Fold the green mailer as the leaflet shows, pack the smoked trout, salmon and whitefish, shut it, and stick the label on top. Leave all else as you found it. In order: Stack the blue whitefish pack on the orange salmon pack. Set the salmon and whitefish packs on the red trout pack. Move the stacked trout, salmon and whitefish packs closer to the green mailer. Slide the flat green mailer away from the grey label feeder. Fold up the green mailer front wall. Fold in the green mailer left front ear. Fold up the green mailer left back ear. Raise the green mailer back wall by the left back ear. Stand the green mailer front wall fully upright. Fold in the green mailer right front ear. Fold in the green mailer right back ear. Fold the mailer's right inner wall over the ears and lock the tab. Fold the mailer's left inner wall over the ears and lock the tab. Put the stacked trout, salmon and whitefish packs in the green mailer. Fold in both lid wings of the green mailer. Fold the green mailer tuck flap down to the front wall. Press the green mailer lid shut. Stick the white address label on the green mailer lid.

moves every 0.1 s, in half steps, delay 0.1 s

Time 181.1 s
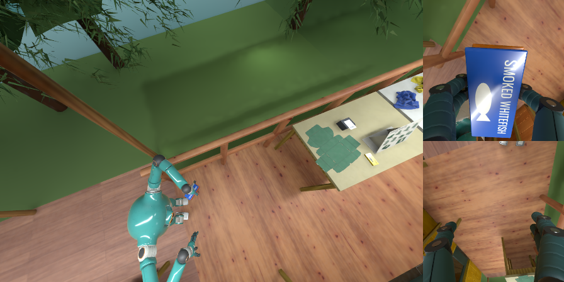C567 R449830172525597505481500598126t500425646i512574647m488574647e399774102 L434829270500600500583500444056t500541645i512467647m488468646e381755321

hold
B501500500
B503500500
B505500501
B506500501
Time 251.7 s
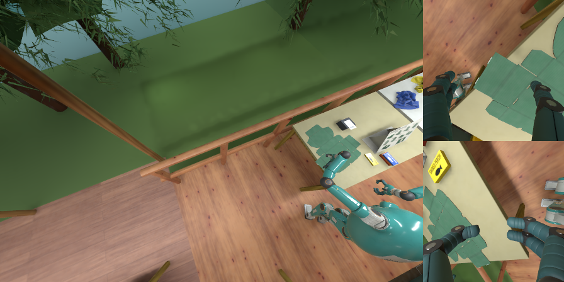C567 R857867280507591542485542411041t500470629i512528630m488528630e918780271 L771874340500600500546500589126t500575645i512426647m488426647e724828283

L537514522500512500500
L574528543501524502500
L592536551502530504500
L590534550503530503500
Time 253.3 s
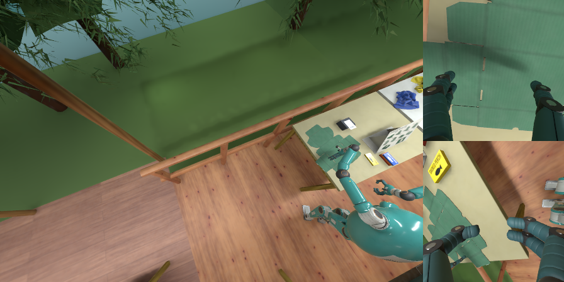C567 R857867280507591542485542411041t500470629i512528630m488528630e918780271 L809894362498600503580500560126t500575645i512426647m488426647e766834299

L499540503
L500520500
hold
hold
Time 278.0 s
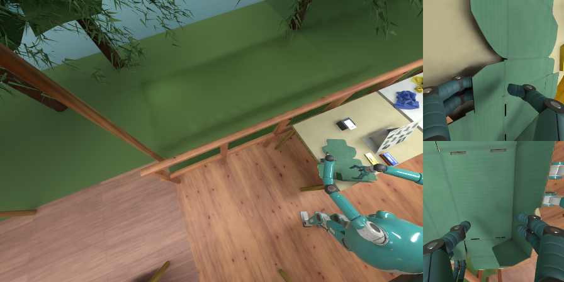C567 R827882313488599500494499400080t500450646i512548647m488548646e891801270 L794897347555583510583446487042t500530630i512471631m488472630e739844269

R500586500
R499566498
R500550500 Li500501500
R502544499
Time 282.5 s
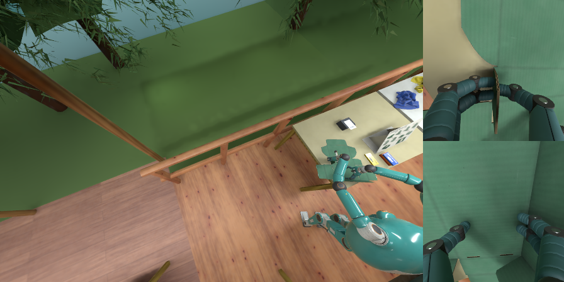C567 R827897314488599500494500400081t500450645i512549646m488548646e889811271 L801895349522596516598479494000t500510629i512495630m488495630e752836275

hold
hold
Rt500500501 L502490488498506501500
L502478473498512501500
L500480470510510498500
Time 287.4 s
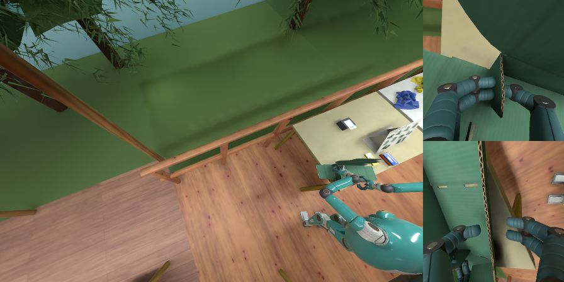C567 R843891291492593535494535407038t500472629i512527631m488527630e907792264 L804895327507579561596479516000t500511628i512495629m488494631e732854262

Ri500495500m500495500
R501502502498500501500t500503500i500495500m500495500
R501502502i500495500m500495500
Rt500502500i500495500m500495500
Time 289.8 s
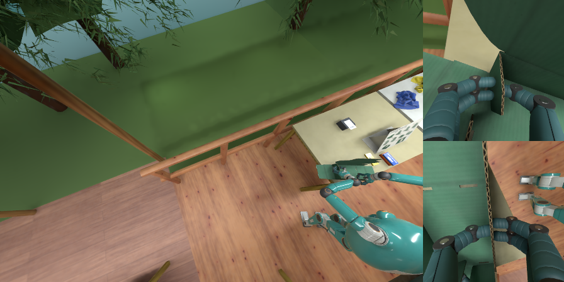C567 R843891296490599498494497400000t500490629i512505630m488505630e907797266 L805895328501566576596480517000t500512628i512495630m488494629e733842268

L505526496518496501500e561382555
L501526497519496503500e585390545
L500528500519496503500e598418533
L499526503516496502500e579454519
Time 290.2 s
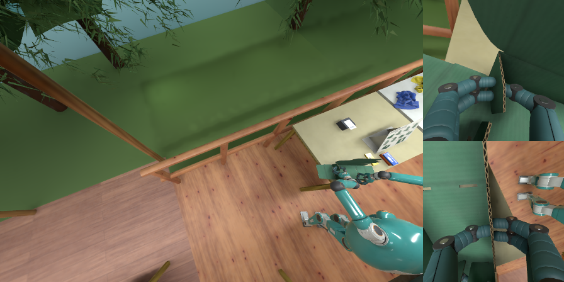C567 R843891296490599497494497400000t500490629i512505630m488505630e907797266 L804895328497554584597480516000t500512629i512496630m488494627e748817277

Le544490508
hold
hold
hold
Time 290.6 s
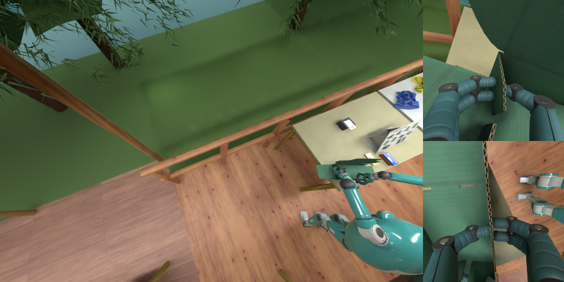C567 R843891296490599498494497400000t500490629i512505630m488505630e907797266 L804895328496551586597480516000t500512629i512496630m488494627e752813278

R499502503t500506496i500495497m500495497 L499524503508498499500e519518503
Rt500501500i500499500m500499500 L499524503511498500500e528514504
R499500503t500498500i500501500m500501500 L499524503513498499500e536512503
R499492503t500497500i500503500m500503500 L499524503515498500500e538514504
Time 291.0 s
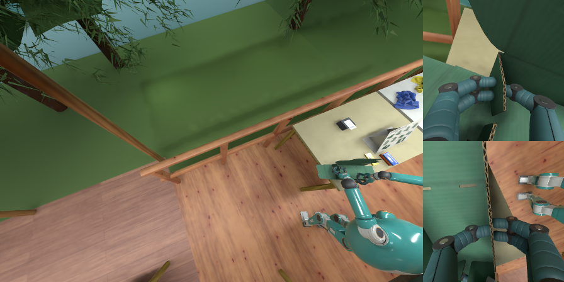C567 R843890296490599497494497400000t500489629i512505630m488506630e907797266 L804895328496550587596479516000t500512629i512496630m488494628e755811278

R500456504502498499500t500496500i500504500m500504500e505470491 Le531522502
R502424504503492501500t500492501i500510500m500510500e511452485
R500434500507482501500t500485500i500518500m500515500 L496524502514498498500
R502474495511472500500t500485500m500515500
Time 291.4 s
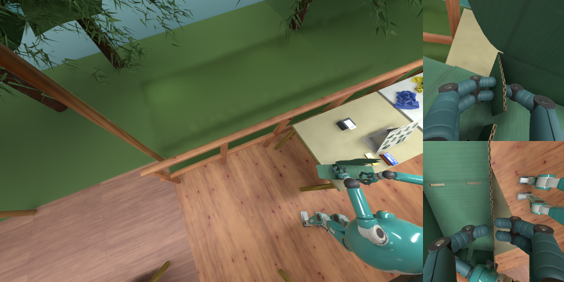C567 R843879296489599500501500400017t500480630i512515630m488515630e909790263 L804894328496549587596479516000t500512629i512496630m488494629e757809278

R503490497515468500500i500514500m500514500
R504494498515466500500t500496500
R503494497513466501500
R503494497513466501500
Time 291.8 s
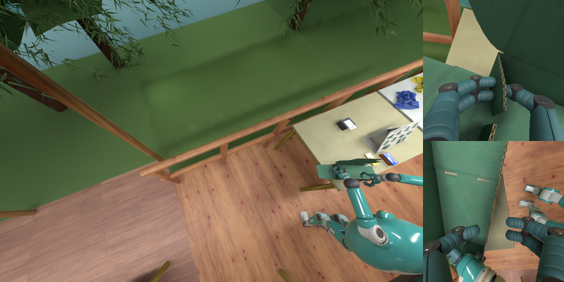C567 R843877295488599508525510404040t500470629i512528630m488528630e912787261 L804894328496549587596479516000t500512629i512496630m488494629e757809278

R503494497515466500500
R500496496515466500500
R502496495513466501500
R505494496513466501500
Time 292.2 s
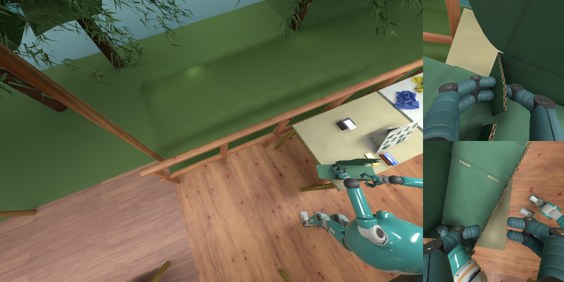C567 R844875293485598516551522417041t500470630i512529630m488529630e915786259 L804894328496549587596479516000t500512629i512496630m488494629e757809278

R507496495514468503500e522492485
R516500491514466503500
R541512483511466506500
R564526472508466508500
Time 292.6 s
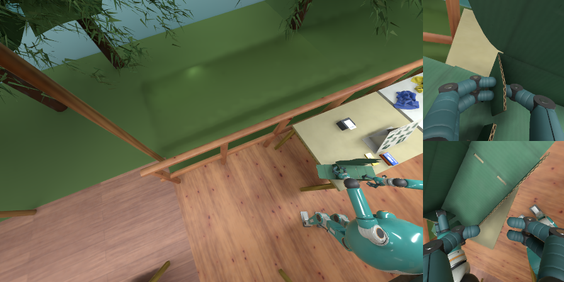C567 R848875291479596520568529432041t500470630i512529630m488529630e923786254 L804894328496549587596479516000t500512629i512496630m488494629e757809278

R578528468508466510500
R580528467506466510500
R578530470507466512500e575520426
R573536479507466512500
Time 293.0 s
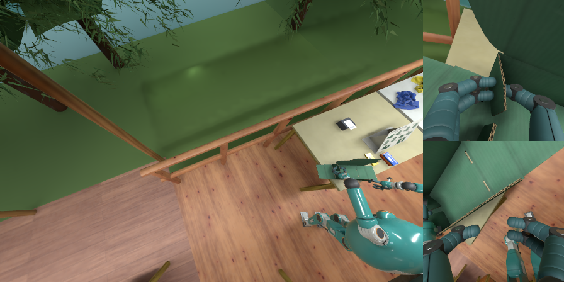C567 R867882283465592519581540456041t500470630i512529630m488529630e941791240 L804894328496549587596479516000t500512629i512496630m488494629e757809278

R562554498509468516500
R549568525508470518500
R535550564505472513500
R518522592502474506500
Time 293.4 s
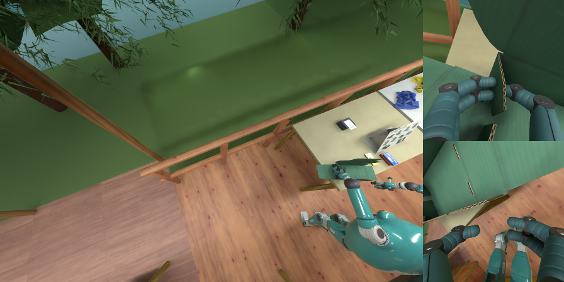C567 R876892288453587515583549473041t500470630i512529630m488529630e947801235 L804894328496549587596479516000t500512629i512496630m488494629e757809278

R487506600501470502500
R456502592501466502500
R422500569501464502500 L498526501
R404500535502464499500t500499500e429518570
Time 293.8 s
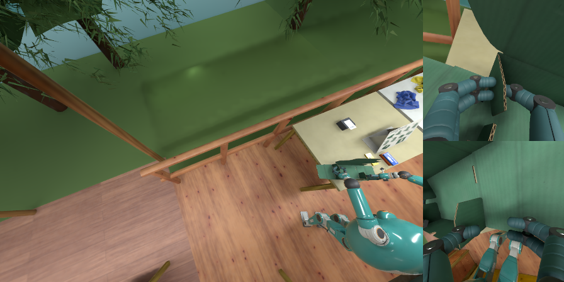C567 R865893306449586501586551497040t500471629i512529630m488529630e937810249 L804894328496549587596479516000t500512629i512496630m488494629e757809278

R404502494501464497500
R418504463499468498500
R450500469500480500500t500499500
hold
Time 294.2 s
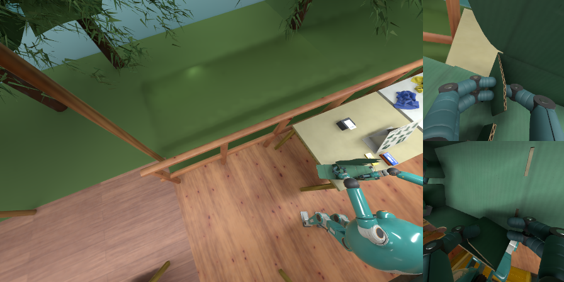C567 R851893302451587493586550513040t500471629i512529630m488529630e927811257 L804894328497549587596479516000t500512629i512496630m488494629e757809278

Rt500498501
Rt500497501
R505502502500502500500
R534502519500514500500
R566502534500528500500t500497501
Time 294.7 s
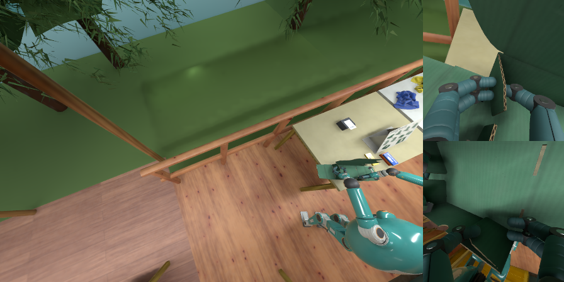C567 R853893303450587494586550510042t500469629i512529630m488529630e929811256 L805894328497549587596479515000t500512629i512496630m488494629e757809278

R588502524500536500500
R592502508500538500500
R577502503500536500500t500501500e543476457
R557502511500536500500t500502500e526478470
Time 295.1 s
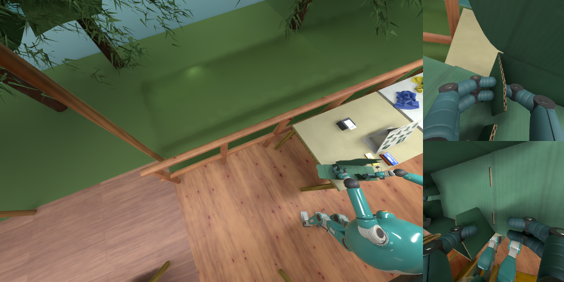C567 R870892306450586506586551489043t500468630i512529630m488529630e939808246 L805894328497549587597479515000t500512629i512496630m488494629e757809278

R541500522500536500500
R535504522500536500500
R534502525500536500500
R532502526501536502500
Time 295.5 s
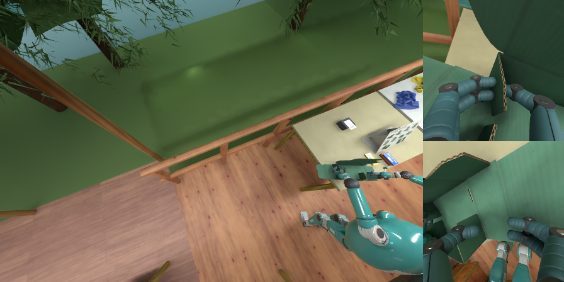C567 R879892309453586520580551467041t500470630i512529630m488529630e942805243 L805894328497549587597479515000t500512629i512496630m488494629e757809278

R533502528501536502500
R532502526500536500500
R532502526500536500500
R530504526501536502500
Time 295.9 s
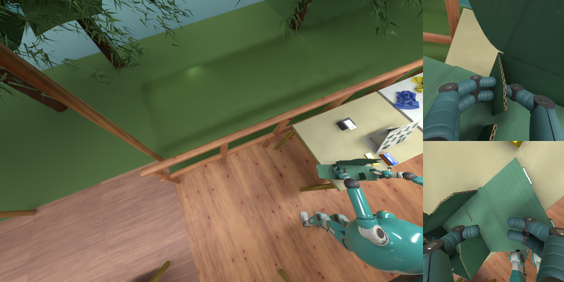C567 R886892315459585532567552448041t500470630i512529630m488529630e942802241 L805894328497549587597479515000t500512629i512496630m488494629e757809278

R524506533500538500500
R515506541500538500500e467472531
R503506549500536500500
R498506553497536499500e449480545
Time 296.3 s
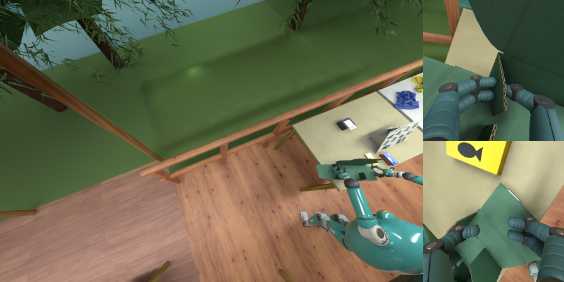C567 R891893322468585543550553432041t500470630i512529630m488529630e937797247 L805894328497549587597479515000t500512629i512496630m488494629e757809278

R496504558499538498500e450490542
R492506555499536498500e457502537
R473506535500522500500e469508526
R456502514
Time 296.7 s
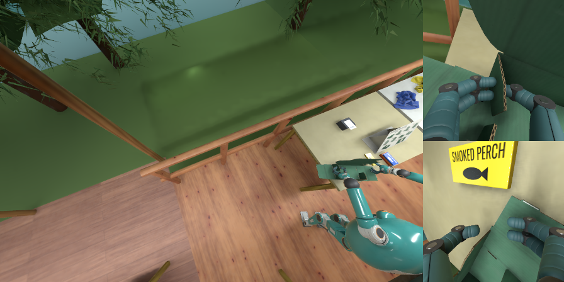C567 R888894333480585549532553421041t500470630i512529630m488529630e928797254 L805894328497549587596479515000t500512629i512496630m488494629e757809278

R445500503
R443504493
R455504460
R466504428
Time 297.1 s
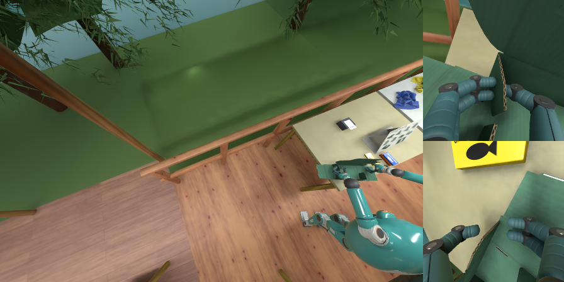C567 R878893332481585549532553421041t500470630i512529630m488529630e925797256 L805894328497549587596479516000t500512629i512496630m488494629e757809278

R457504421
R434502434e503512501
R416502465t500501499e469510524
R405502496e445512540
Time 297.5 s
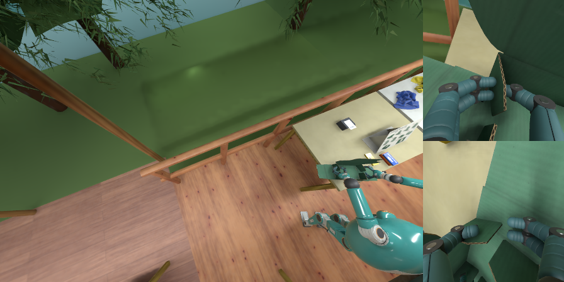C567 R866894317482585550530553421042t500469630i512529630m488529630e926799256 L805894328497549587597479515000t500512629i512496630m488494629e757809278

R401502528t500502499e427512547
R431502552499500498500
R487498521
R548502469m500500501
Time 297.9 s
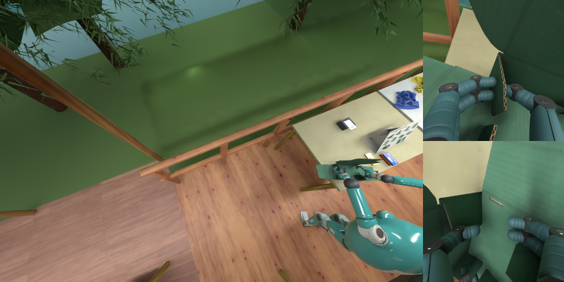C567 R852894322481585549531553421040t500471629i512529630m488529630e916800262 L804894328497549587596479516000t500512629i512496630m488494629e757809278

R588502462500498500500t500499500m500500501e572488455
R596502480500494500500e565480454
R577502492497482499500
R552502494497470499500
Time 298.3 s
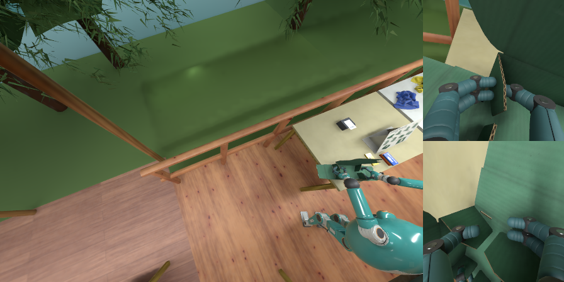C567 R870894315478585548536552423041t500471629i512529630m488529631e929797253 L805894328497549587596479516000t500512629i512496630m488494629e757809278

R535496496497466499500
R530498494497466499500e500468489
R524498495497468499500e499476492
R524500496499472498500
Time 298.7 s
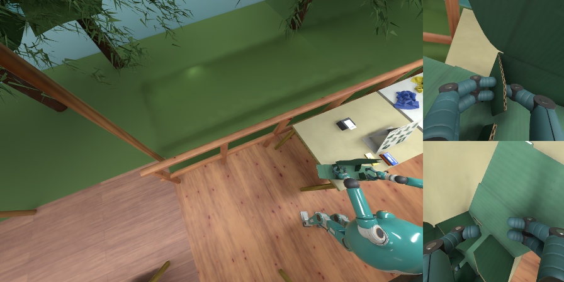C567 R876893314469586541552551432041t500471629i512529630m488529631e930790250 L805894328497549587596479516000t500512629i512496630m488494629e757809278

R520500496499472498500
R524500495499468498500
R527498493499464498500
R529496492499464498500
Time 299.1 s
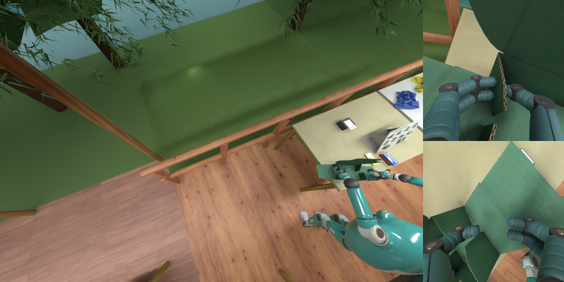C567 R882892312462587532568550447041t500471629i512529630m488529631e938797245 L805894328497549587596479516000t500512629i512496630m488494629e757809278

R527496493499462498500
R527498493499462498500
R528498495497462499500
R528498495497462499500
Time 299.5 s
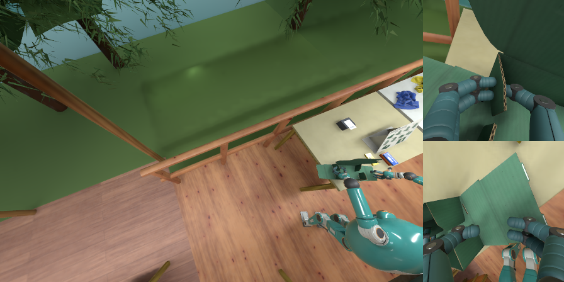C567 R887891310457587521580548464041t500471629i512529630m488529631e943803240 L805894328497549587596479516000t500512629i512496630m488494629e757809278

R527498493500464500500
R529500490500464500500
R530506483498466501500
R533526460500474504500
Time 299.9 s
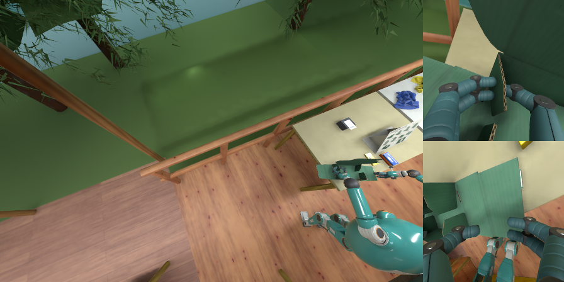C567 R893891306452588507587548488041t500471629i512529630m488529631e945807239 L805894328497549587596479516000t500512629i512496630m488494629e757809278

R533536450501484508500
R521526467
hold
R499502503
